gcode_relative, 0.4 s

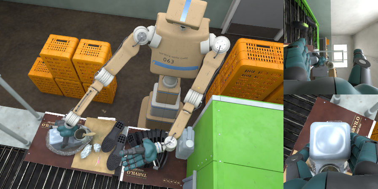R 610 -698 112, 18 -46 -87, -92 -38 1, 121, tips 0 -76 180, 43 71 184, 14 71 184, -14 71 184, -43 71 184. L 734 -218 341, 44 -90 0, -1 -1 100, 156, tips 0 96 180, 43 -93 184, 14 -93 184, -14 -93 184, -43 -93 184. Camera 980 -105 1480, -50 -7 -86, -16 99 2

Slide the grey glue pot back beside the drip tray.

T1 G91 G1 X-0.3 Y0.0 Z0.1 A0.0 B0.0 C0.0 S141.0
T1 M100 (thumb) 0.0 -3.4 0.0
T1 M100 (index) 0.0 4.5 0.0
T1 M100 (middle) 0.0 4.5 0.0
T1 M100 (ring) 0.0 4.5 0.0
T1 M100 (little) 0.0 4.5 0.0
